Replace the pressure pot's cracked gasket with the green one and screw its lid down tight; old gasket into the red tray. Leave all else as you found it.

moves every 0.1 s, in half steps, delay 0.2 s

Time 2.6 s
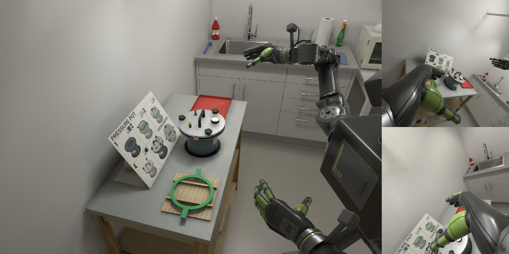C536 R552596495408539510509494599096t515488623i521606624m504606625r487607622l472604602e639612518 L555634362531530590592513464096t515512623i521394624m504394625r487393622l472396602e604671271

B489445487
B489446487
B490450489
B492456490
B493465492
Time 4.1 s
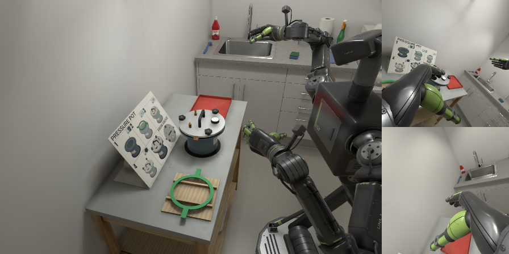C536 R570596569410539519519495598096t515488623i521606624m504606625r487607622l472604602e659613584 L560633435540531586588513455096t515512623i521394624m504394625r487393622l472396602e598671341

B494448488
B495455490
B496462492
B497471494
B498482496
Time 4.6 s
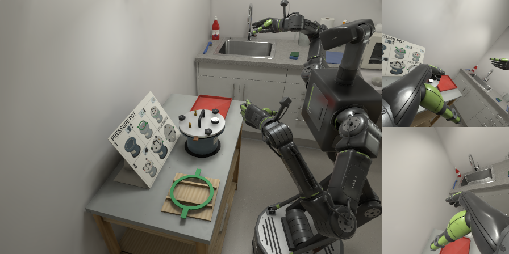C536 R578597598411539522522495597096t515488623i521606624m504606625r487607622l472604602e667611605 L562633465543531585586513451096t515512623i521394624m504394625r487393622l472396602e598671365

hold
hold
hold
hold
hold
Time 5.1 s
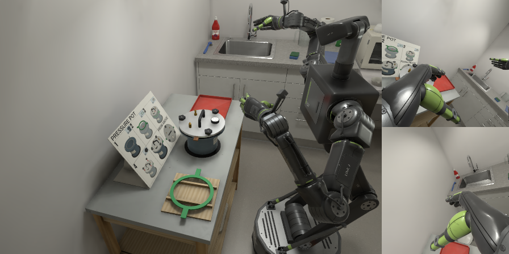C536 R581596606411539524523495597096t515488623i521606624m504606625r487607622l472604602e669611613 L563633474544531584586513450096t515512623i521394624m504394625r487393622l472396602e598672374

hold
hold
hold
hold
hold
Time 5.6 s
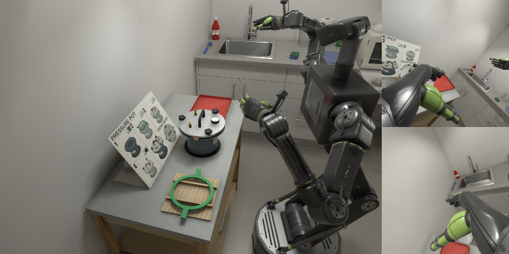C536 R580597607411539524523495597096t515488623i521606624m504606625r487607622l472604602e669612613 L563633474544531584586513450096t515512623i521394624m504394625r487393622l472396602e598671374

E504501
E523505
E553513
E587521
E612527
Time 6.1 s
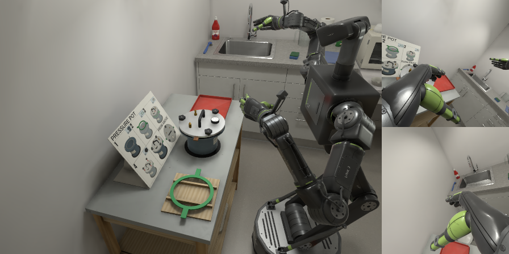C536 R580596606411539524523495597096t515488623i521606624m504606625r487607622l472604602e669612613 L563633474544531584586513450096t515512623i521394624m504394625r487393622l472396602e598671374

E624529
E619528
E597523
E563515
hold
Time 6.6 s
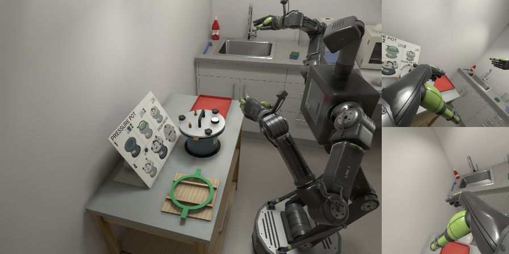C536 R580596606411539524523495597096t515488623i521606624m504606625r487607622l472604602e669612613 L563633474544531584586513450096t515512623i521394624m504394625r487393622l472396602e598671374

hold
hold
hold
hold
hold
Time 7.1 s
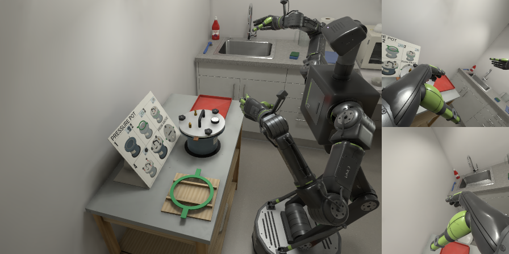C536 R580596606411539524523495597096t515488623i521606624m504606625r487607622l472604602e669612613 L563633474544531584586513450096t515512623i521394624m504394625r487393622l472396602e598671374

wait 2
Ri501500500m501500500r500484501l500495502
Ri502500500r500456492l502471507
Rm502500500r502437465l506442492
Ri502500500r503451448l507441464
Rr502477456l505465455
Rr501496479l501492465
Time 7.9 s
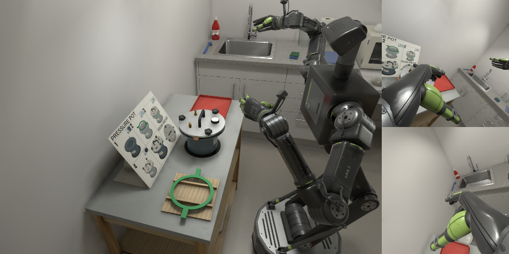C536 R580596606411539524523495597096t515488623i523605624m505606625r488550602l475559605e669612613 L563633474544531584586513450096t515512623i521394624m504394625r487393622l472396602e598671374

Rl500500488
Rr500500498l501500498 L500500498
Rr500501496l501500497 L486506480493494504500
Rl500501497 L467516458481486508500
Rr500500498 L453524440474480513500
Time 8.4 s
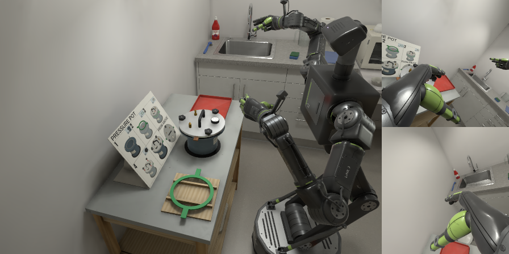C536 R580596606411539524523495597096t515488623i524605624m506606625r490539569l479538563e669612613 L563634473544532584586513450096t515512623i521394624m504394625r487393622l472396602e598671374

L445528431471476516500
L443530430468474515500
L441530430466474515500
L441530432468474515500
L441532432468474515500
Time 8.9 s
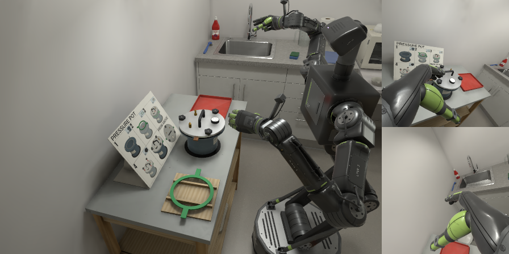C536 R580596606411539524523495597096t515488623i524605624m506606625r490540566l479539560e669612613 L548642456521558579593513466096t515512623i521394624m504394625r487393622l472396602e604663366

L443532432466474515500
L441530432466474515500
L441532432468474515500
L442532434469474517500
L442532434467474517500
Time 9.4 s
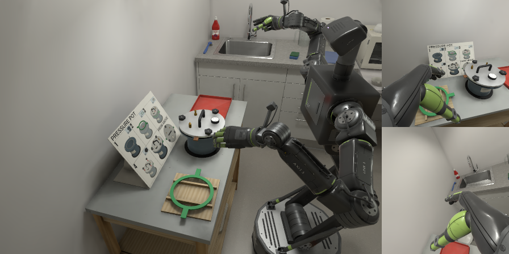C536 R580596606411539524523495597096t515488623i524605624m506606625r490540566l479539560e669612613 L528653434492582557597519486096t515512623i521394624m504394625r487393622l472396602e608656362

L442532434466474515500
L442534436468474515500
L440536437469474517500
L440536437468476515500
L440536437466476515500
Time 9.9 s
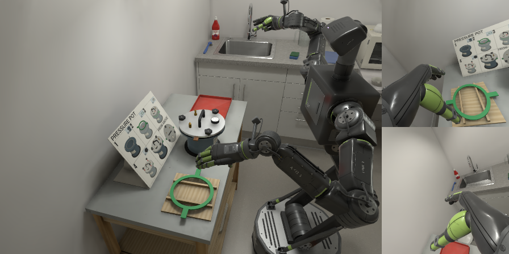C536 R580596606411539524523495597096t515488623i524605624m506606625r490540566l479539560e669612613 L511664415469592525595532502096t515512623i521394624m504394625r487393622l472396602e607658363

L446530444470476514500
L456526456476480513500
L474516475485488509500
L490506492495496503500
hold
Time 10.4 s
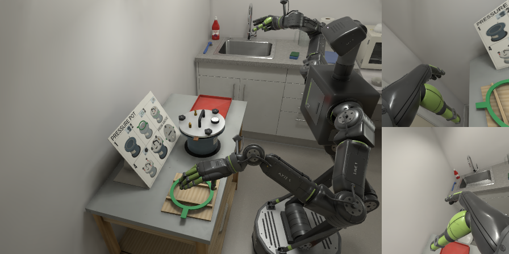C536 R580596606411539524523495597096t515488623i524605624m506606625r490540566l479539560e669612613 L498671400457590497590543510096t515512623i521394624m504394625r487393622l472396602e603662366

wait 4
L502498502
hold
hold
hold
R500500502
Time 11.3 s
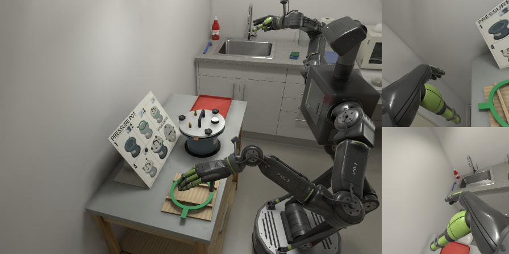C536 R580596606411539524523495597096t515488623i524605624m506606625r490540566l479539560e669612613 L498672400457590495590543510096t515512623i521394624m504394625r487393622l472396602e603663367

R497508505498498498500
R489518508493496495500
R480528512490494492500e480522514
R473538516487492488500e467534521
R462550514485488485500e458544525
R453562508484484481500e448548525
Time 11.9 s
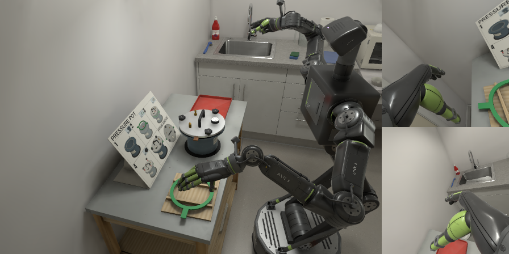C536 R577601608412544518520499598096t515488623i524605624m506606625r490540566l479539560e667615615 L498672400457590495590543510096t515512623i521394624m504394625r487393622l472396602e603663367

R443570499483480479500e442552524
R432576487485474476500e431552520
R425580470486470472500e417552515
R419582453490466471500e406550509
R416584435494460471500e398546502 L502498498e498498500
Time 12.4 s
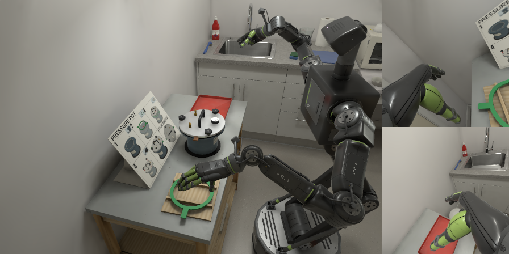C536 R561621606422562493501512599096t515488623i524605624m506606625r490540566l479539560e652628622 L498672400457590495590543510096t515512623i521394624m504394625r487393622l472396602e603663367

R416578419498456470500e394534491 Le500496498
R421568404506454470500e386522482
R429566392511454471500e389512474
R438560386515452474500e395504466
R449552388520452476500e400496459
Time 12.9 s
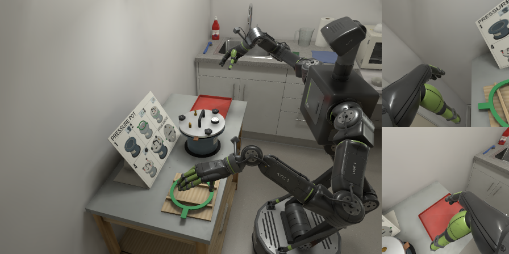C536 R539644584452581467466518593096t515488623i524605624m506606625r490540566l479539560e623639621 L497672400457590495590543510096t515512623i521394624m504394625r487393622l472396602e603662367

R457546390524454477500e403486452
R467540396527458480500e412480448
R477534407529460484500e424476446 Le500494500
R484528420530464488500e436474448 Le496506503
R489524435528470488500e445474448
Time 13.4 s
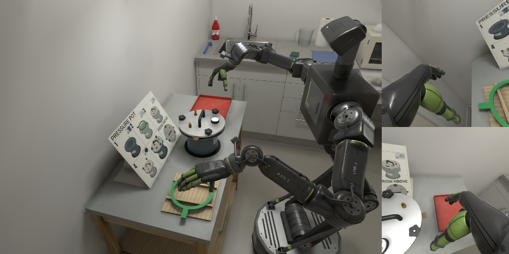C536 R527659552488596476431509571096t515488623i524605624m506606625r490540566l479539560e592635606 L497671400457590495589544510096t515512623i521394624m504394625r487393622l472396602e603661366

R492516449525476491500e456472454
R494512460521480494500e469476466
R496510472516484497500e476486470
R499506484510490498500e486490482
R501500494506496499500
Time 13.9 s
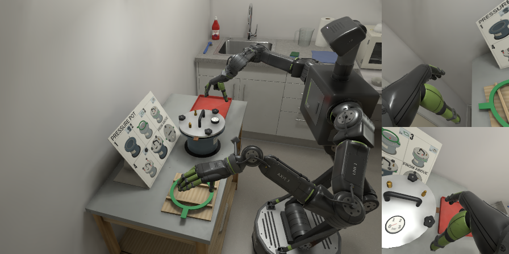C536 R525664540499600496417501556096t515488623i524605624m506606625r490540566l479539560e582629595 L497671400457590495590543510096t515512623i521394624m504394625r487393622l472396602e603662366

hold
hold
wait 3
R505498503
hold
hold
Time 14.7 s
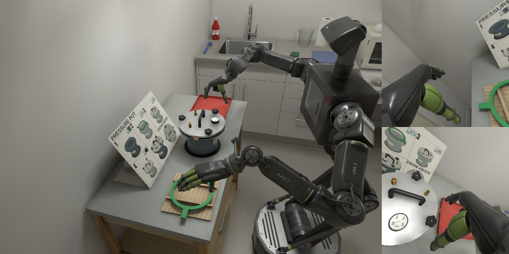C536 R524664538500600500416500554096t515488623i524605624m506606625r490540566l479539560e580628593 L497672400457590495590543510096t515512623i521394624m504394625r487393622l472396602e603662366

R500524500500498500500t500502501i500497501m500498500
R498550498t500505501i500492501m500495500
R498556498t500504501
R500546500t500507501i500495500m500495500
R504538501t500506500i500496500m500495500
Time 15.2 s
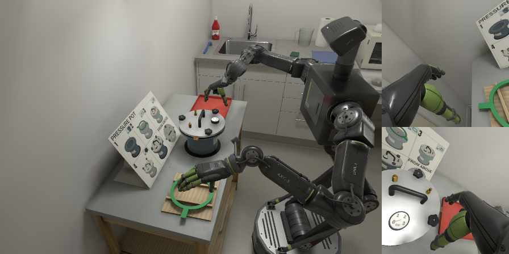C536 R524670538500600500415500553096t515490624i524602625m506604625r490540566l479539560e580631593 L498672400457590495590543510096t515512623i521394624m504394625r487393622l472396602e603662366

R504532501t500506500i500495500m500495500
R502524502t500504500i500495500m500495500
R502514502t500505500i500495500m500495500
R503506504t500506500i500495500m500495500
Ri500495500m500495500
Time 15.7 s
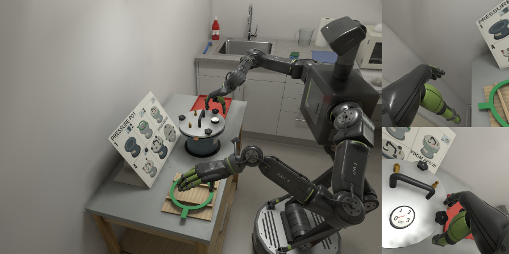C536 R524680538500600500415500553081t515499624i524593625m506597625r490540566l479539560e580636593 L497672400457590495590543510096t515512623i521394624m504394625r487393622l472396602e603662366

R502498502t500505500i500495500m500495500
Rt500505500i500495500m500495500
Rt500505500i500495500m500495500
Rt500505500i500495500m500495500
Rt500505500i500495500m500495500
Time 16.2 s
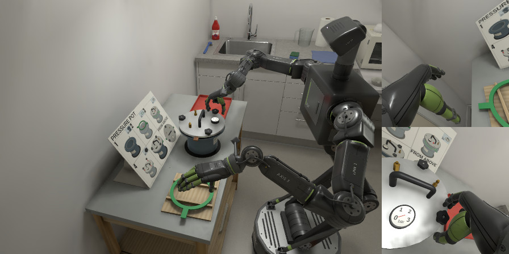C536 R524681538500600500415500553066t515506624i524585625m506589625r490540566l479539560e580637593 L497672400457590495590543510096t515512623i521394624m504394625r487393622l472396602e603662366

Rt500505500i500495500m500495500
Rt500504500i500495500m500495500
Rt500504500i500495500m500495500
Rt500504500i500495500m500495500
Rt500504500i500495500m501495500
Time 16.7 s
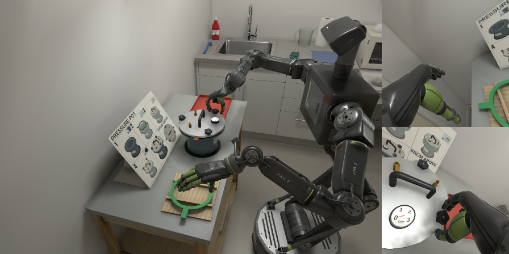C536 R524681538500600500415500553051t515513624i524578625m506581625r490540566l479539560e580637593 L497672400457590495590543510096t515512623i521394624m504394625r487393622l472396602e603662366

Rt500504500i500495500m501495500
Rt500504500i500495500m500495500
Rt500504500i500499500m500495500
Rt500504500m500495500
Rt500504500m500495500
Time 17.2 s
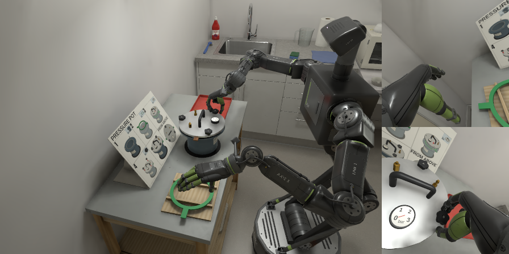C536 R524681538500600500415500553038t515519624i524571626m507574625r490540566l479539560e580637593 L497672400457590495590543510096t515512623i521394624m504394625r487393622l472396602e603662366

Rt500504500m500495500
Rt500504500m500500499
Rt499500500i500499500m500499500
Rt501513497i499492498m500492497r500501498l500500499
Rt502527491i498485496m499485494r500500497l501500497
Rt504536485i498480494m499480491
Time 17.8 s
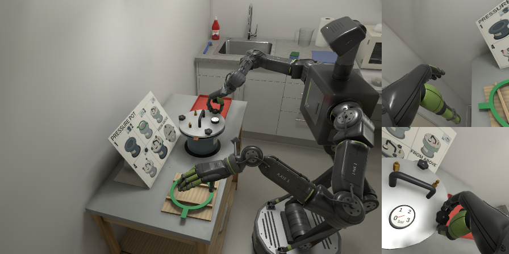C536 R524681538500600500415500553031t515524624i524571626m507569626r490540566l479539560e580636593 L497672400457590495590543510096t515512623i521394624m504394625r487393622l472396602e603662366

R502498502500496500500m499481492r500500497
R502496502500478500500t505535486i498481494r500500497l501500498
R502496502498458500500t505534486l501500498e526498529
R502498500498448500500i497480494r500500497l500500498
R502498498498446500500m499483493l500500498
R503496495498446500500t499535485m500485494r500501497l500500498
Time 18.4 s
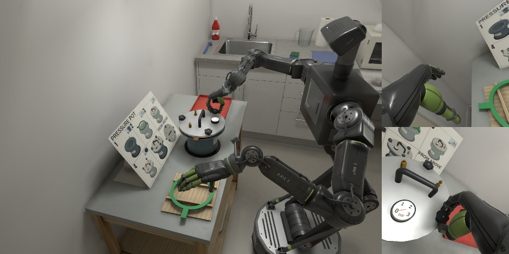C536 R524682539501600500408500539026t517527624i524570625m506566625r490540561l479539556e583636597 L497672400457590495590543510096t515512623i521394624m504394625r487393622l472396602e603662366

R503496493498446502500
R502496491498444502500t494534486i499478493m500488495r500501498l500501498e525498523
R504496489500448500500
R504496489500466500500t492534485r499501498
R504498491498486500500
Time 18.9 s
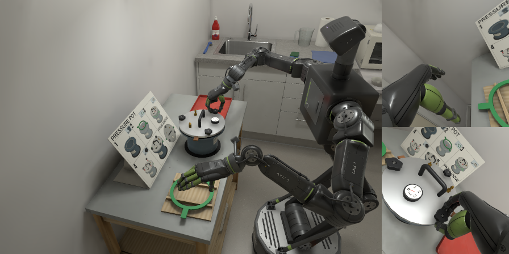C536 R523682540500600500400500491025t523527624i523571625m506563624r490540558l479540553e592637605 L497672401457590495590543510096t515512623i521394624m504394625r487393622l472396602e603662366

Rt501534486i497480494m501483493r500501499l500501499
hold
Rt506526491i498486496m500486494
R504498499t502509498i500496499m499495498
R500498500t500499500i500501500m499501500r499500500l500499501
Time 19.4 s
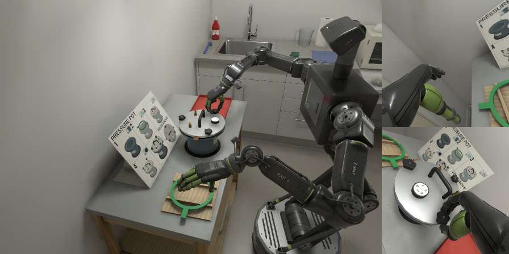C536 R523682538499600500403499476026t509527623i524568625m507568625r490542556l478541551e593637606 L497672400457590495590543510096t515512623i521394624m504394625r487393622l472396602e603662366

R489498494t500497500i500504500m499503500
R476500493t500496499i500505500m499505500
R470500512t504493500i500508500m500508500r500500503l501498502
R477500535t507498500i499505500r500499504l501498503
R522498538t507502500r500499507l501499505
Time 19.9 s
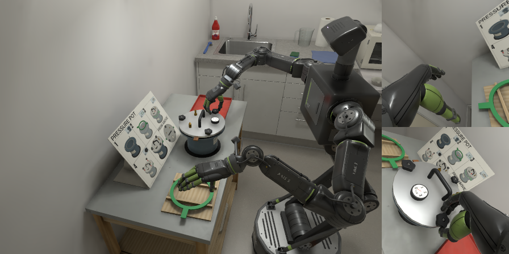C536 R521682537500600500403500476039t508517624i525572625m505570625r490542556l478540552e591637605 L498671400457590495589543510096t515512623i521394624m504394625r487393622l472396602e603662366

R568498525t505503500i499500500m501501500
R560496492t501502500r500500504
R529496462l500500502e481494487
R521498441t499501501i501491500r500500502e467492476
R518498439i501486500l500500502
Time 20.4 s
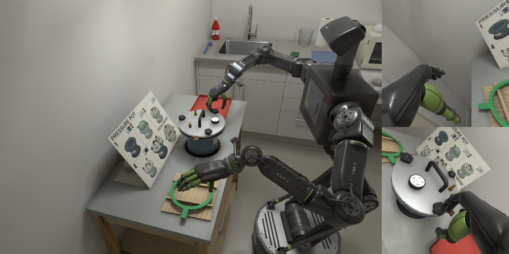C536 R526682543499600500403499477049t516516624i523585626m506576625r490540564l479539557e598638610 L497671400457590495590543510096t515512623i521394624m504394625r487393622l472396602e603662366

R485500448i500487499m501491499
R443500473i500496499m501489498
R449498510i500502500m500496499
R476502544m500503501
R477504558m500510502
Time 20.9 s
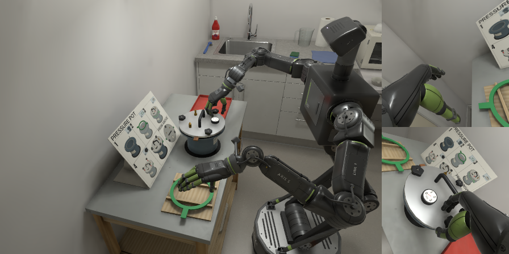C536 R522681531500600500403500476038t515517625i524572625m506567624r490540566l478539560e588637602 L498671400457590495589544510096t515512623i521394624m504394625r487393622l472396602e603662366

R483500557m500504500
R526498546t495509499i500501500m500501500
R567496527500500500500t497510499e551494539
R560496492t500503499e522492516
R527496460t501500500
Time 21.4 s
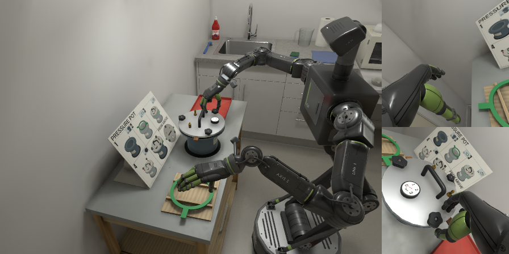C536 R520682543500600500403500476046t515515625i524576625m506577625r490540566l478539560e594638607 L497672400457590495590543510096t515512623i521394624m504394625r487393622l472396602e603662367

R521498441i501491500
R520498439i501486500
R485500448t500499500i500487499m501492499
R445500470i500496499m501488498
R449498510i500502500m500496499
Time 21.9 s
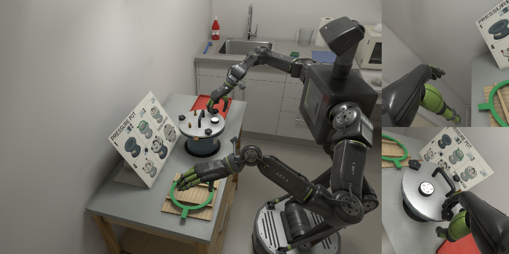C536 R528681535500600500403500477049t515518624i524578626m506585627r490540566l478539560e593637606 L497672400457590495590543510096t515512623i521394624m504394625r487393622l472396602e603662366

R476500544m500503500
R477504558m500509501
R483500557t497503500e520494518
R526498546t494509500i500501500
R568496525t497510500
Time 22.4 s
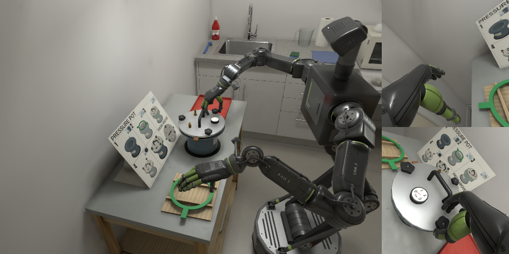C536 R519681538500600500403500476051t520509625i524576625m506575625r490540566l478539560e590638604 L498672400457590495590543510096t515512623i521394624m504394625r487393622l472396602e603663367

R560496492t499503500
R525496464t501500500
R511498461i500490500
Ri501486500
R510498490i500486499m501496500
